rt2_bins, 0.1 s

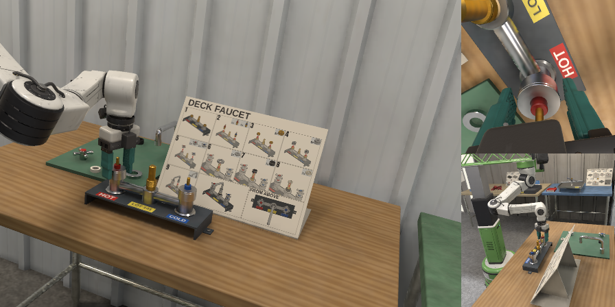R 455 -351 94, 0 0 -100, -83 55 0, 57. Base. Camera -639 -658 606, 94 2 -35, 7 -99 14

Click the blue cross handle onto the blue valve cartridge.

0 132 129 141 128 128 128 100 128 128 128
